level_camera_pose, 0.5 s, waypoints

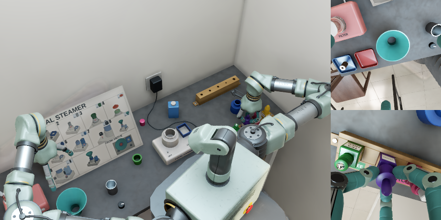R 347 1291 1011, 0 100 1, 93 0 38, 22, tips 0 -19 146, 17 10 146, -17 10 146. L -420 1094 649, 0 100 0, 70 0 72, 142, tips 0 82 147, 71 -41 147, -71 -41 147. Base. Camera 1378, -1 77 64, 100 2 0
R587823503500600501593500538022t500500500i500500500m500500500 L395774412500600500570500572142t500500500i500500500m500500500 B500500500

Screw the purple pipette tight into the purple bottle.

R587823503500600500569500428009t500508497i490494495m510494495 L395773412
